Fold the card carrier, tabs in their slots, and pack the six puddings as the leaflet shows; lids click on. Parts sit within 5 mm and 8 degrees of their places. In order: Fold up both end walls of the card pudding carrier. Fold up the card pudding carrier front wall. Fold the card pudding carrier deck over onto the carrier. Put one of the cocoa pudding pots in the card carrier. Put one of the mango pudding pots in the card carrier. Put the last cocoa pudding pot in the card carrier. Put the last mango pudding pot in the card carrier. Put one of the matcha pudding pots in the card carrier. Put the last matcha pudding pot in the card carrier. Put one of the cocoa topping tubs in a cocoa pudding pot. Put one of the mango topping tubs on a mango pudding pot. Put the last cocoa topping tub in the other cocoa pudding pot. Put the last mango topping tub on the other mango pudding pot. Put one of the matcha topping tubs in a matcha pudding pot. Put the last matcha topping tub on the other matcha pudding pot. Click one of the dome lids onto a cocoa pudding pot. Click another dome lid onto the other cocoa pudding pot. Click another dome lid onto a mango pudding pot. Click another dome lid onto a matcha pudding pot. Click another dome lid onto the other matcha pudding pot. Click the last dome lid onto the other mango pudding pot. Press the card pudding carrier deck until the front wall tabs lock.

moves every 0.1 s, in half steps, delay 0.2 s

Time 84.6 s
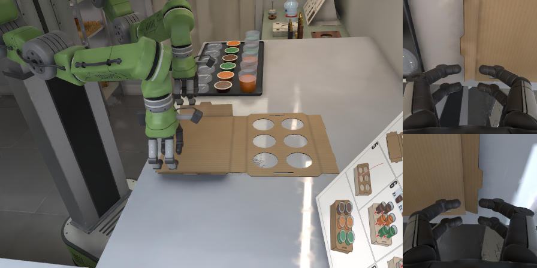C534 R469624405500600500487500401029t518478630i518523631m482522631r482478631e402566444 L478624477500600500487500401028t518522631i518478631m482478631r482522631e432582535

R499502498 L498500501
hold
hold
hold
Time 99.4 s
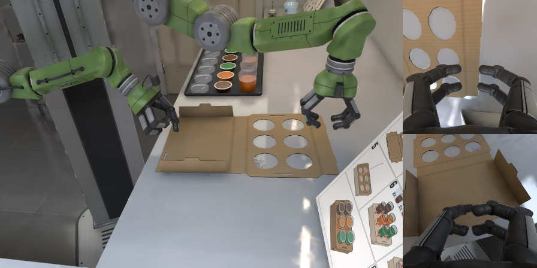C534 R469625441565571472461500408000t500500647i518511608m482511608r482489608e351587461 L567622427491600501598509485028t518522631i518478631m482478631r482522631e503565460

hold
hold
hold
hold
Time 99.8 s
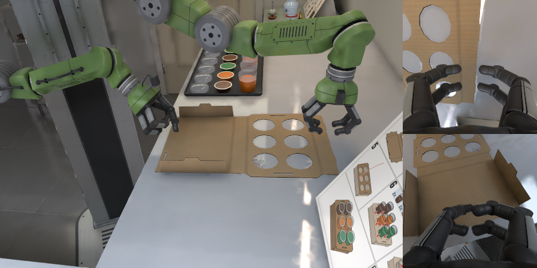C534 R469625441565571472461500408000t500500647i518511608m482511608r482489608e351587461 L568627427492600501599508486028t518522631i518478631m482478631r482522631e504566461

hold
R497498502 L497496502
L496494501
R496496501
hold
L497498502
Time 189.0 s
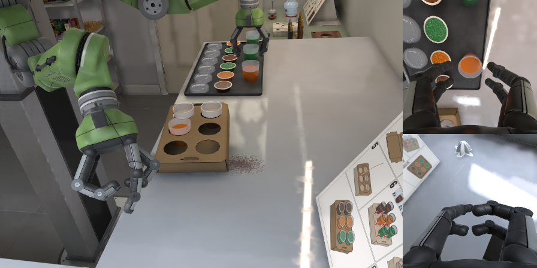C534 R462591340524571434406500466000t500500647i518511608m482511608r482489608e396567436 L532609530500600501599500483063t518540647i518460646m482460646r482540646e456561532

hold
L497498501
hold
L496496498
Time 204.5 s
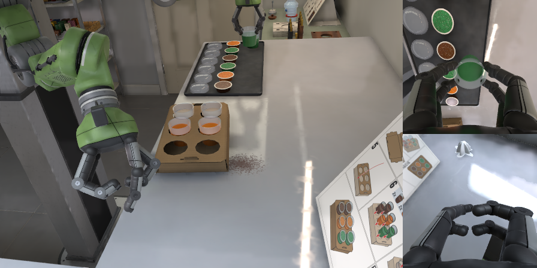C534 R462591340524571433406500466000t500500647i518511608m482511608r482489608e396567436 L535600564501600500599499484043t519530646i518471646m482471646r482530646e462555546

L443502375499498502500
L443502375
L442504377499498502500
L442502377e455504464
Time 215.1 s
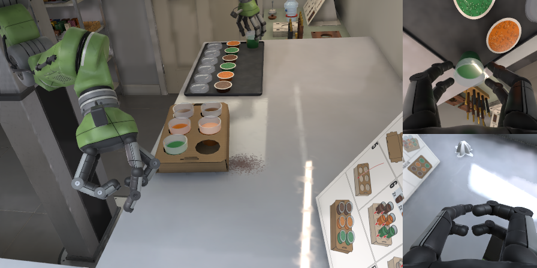C534 R462591340524571433406500466000t500500647i518511608m482511608r482489608e396567436 L545621611517598512442500581063t519540646i518461646m482461646r482539646e468552565

Lt500495499i500507499m500507499r500493499
Lt500490498i500516496m500515497r500485497
Lt500484495i500525492m500524493r500476493
Lt499484495i500525492m500524493r500476493
Li500524493
Lm500522493
hold
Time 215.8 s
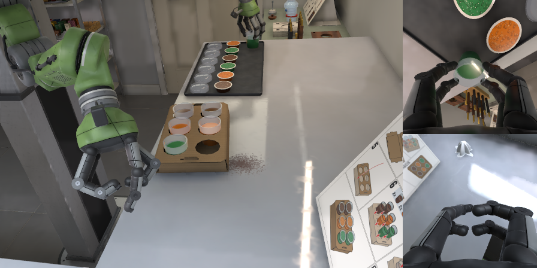C534 R462591340524571433406500466000t500500647i518511608m482511608r482489608e396567436 L545621611517598512442500581043t519530646i518470646m482471646r482530646e468551565

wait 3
L497494497
hold
hold
L496498498
hold
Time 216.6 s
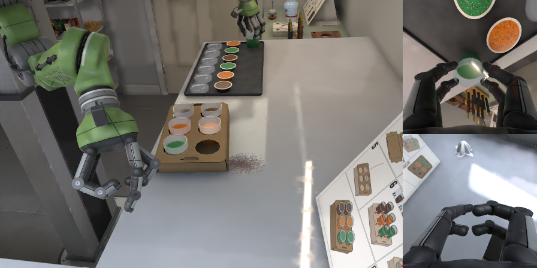C534 R462591340524571433406500466000t500500647i518511608m482511608r482489608e396567436 L545620611517598512442500581043t519530646i518470646m482471646r482530646e468552565

L496494498
L496478498
L496462494
L489450471500504500500
L483450442500506500500
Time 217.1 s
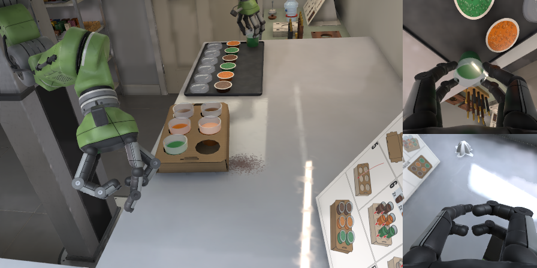C534 R462591340524571433406500466000t500500647i518511608m482511608r482489608e396567436 L545619611517598512442500581043t519530646i518470646m482471646r482530646e467552564

L472464408500508500500
L465480385499510502500
L462492372499510502500
L463492373499510502500
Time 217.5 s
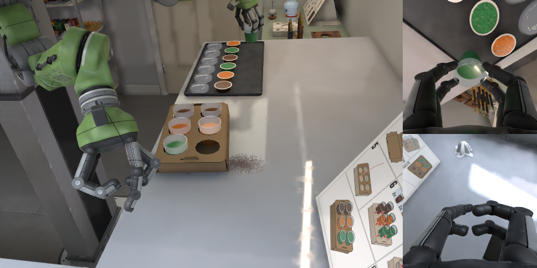C534 R462591340524571433406500466000t500500647i518511608m482511608r482489608e396567436 L541610597518598511445500584043t519530646i518470646m482471646r482530646e462558558

L463494373499510502500
L463492373499512502500
L463494373499512502500
L463494373497510501500
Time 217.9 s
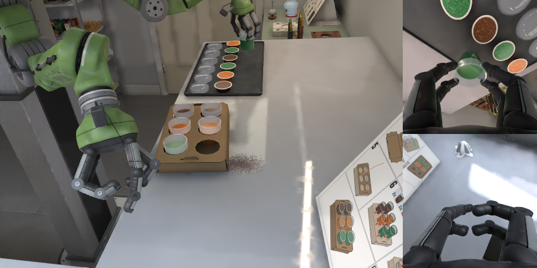C534 R462591340524571433406500466000t500500647i518511608m482511608r482489608e396567436 L534608571519598511452500588043t519530646i518470646m482471646r482530646e452566545

L462494372497510501500
L462492372499512502500
L463492375499512502500
L464492376498510499500
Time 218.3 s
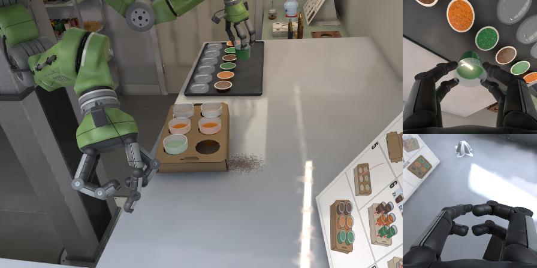C534 R462591340524571433406500466000t500500647i518511608m482511608r482489608e396567436 L527607545519598509459500591043t519530646i518470646m482471646r482530646e443570536

L463494375498510499500
L463494373499512502500
L463492373499512502500
L463494375497512501500
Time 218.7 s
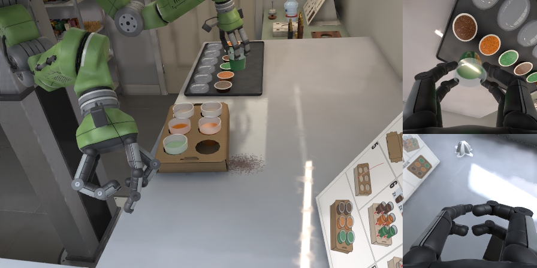C534 R462591340524571433406500466000t500500647i518511608m482511608r482489608e396567436 L520606523520598508464500593043t519530646i518470646m482471646r482530646e437572529

L461494374497510501500
L463492375497510501500
L463492375497512501500
L463492375498512499500
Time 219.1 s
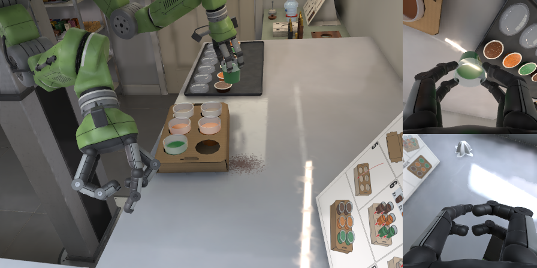C534 R462591340524571433406500466000t500500647i518511608m482511608r482489608e396567436 L513604496520598506472499596043t519530646i518470646m482471646r482530646e435572523

L463494375498512499500
L463494375497514501500
L464496378499518502500
L464496376498522499500
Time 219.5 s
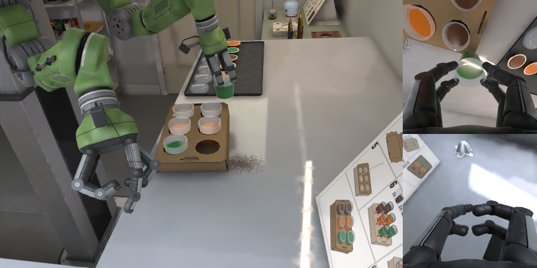C534 R462591340524571433406500466000t500500647i518511608m482511608r482489608e396567436 L505603467521598504481500598043t519530646i518470646m482471646r482530646e437570513

L464498378498522499500
L462496377497522501500
L465496380497522501500
L468496388498520499500
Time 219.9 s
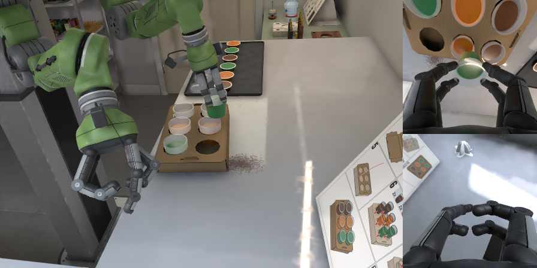C534 R462591340524571433406500466000t500500647i518511608m482511608r482489608e396567436 L498603441521598502495499600043t519530646i518470646m482471646r482530646e440565500

L475498416498516499500
L481496445497510501500
L489498475496506500500
hold
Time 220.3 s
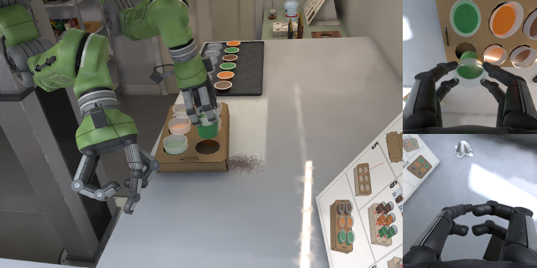C534 R462592339524571434406500466000t500500647i518511608m482511608r482489608e396567436 L492603420521598500507499600043t519530646i518470646m482471646r482530646e441558487

L498498504
hold
hold
hold
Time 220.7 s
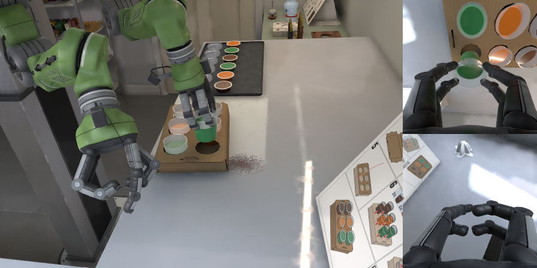C534 R462591340524571433406500466000t500500647i518511608m482511608r482489608e396567436 L492603418521598498509500600043t519530646i518470646m482471646r482530646e441557485

L499500502
L500500504
hold
hold
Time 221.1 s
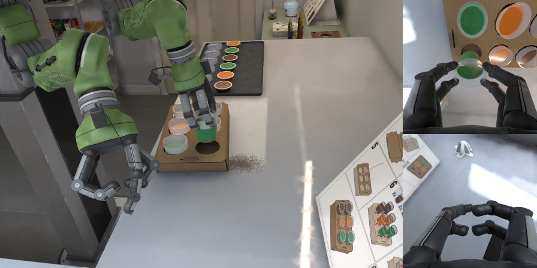C534 R462592339524571434406500466000t500500647i518511608m482511608r482489608e396567436 L492603418521598498509500600043t519530646i518470646m482471646r482530646e441557485

hold
hold
L499514502
L498530504
L498548504
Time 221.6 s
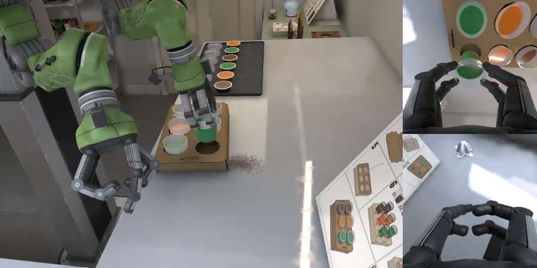C534 R462591340524571434406500466000t500500647i518511608m482511608r482489608e396567436 L492603418521598498509500600043t519530646i518470646m482471646r482530646e441558485

L498556504500500500500
L498556504
L499548502
L499534502
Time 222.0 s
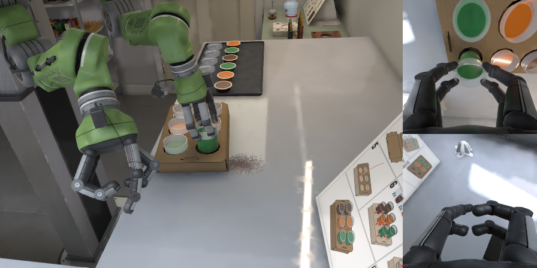C534 R462592339524571434406500466000t500500647i518511608m482511608r482489608e396567436 L492611418521598498509500600043t519530646i518470646m482471646r482530646e440559486

L497522503t500488497i499517496m499517496r499482495
Lt500496499i500506499m500506499r500494499
Lt500501500i500499500m500499500r500501500
L498498504t500501500i500499500m500499500r500501500
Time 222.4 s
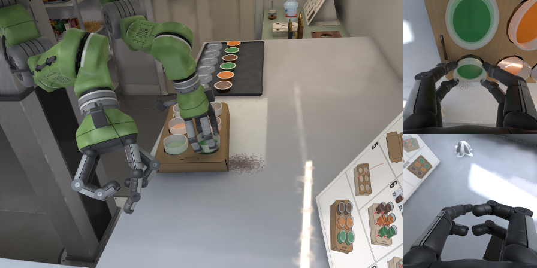C534 R462592339524571434406500466000t500500647i518511608m482511608r482489608e396567436 L492621418521598498509500600044t519530646i518470646m482471646r482530646e440560486

Lt500502500i500499500m500499500r500501500
Lt500502500i500498500m500498500r500502500
Lt500506500i500495500m500494500r500506500
Lt499507500i500493500m500492500r500508500
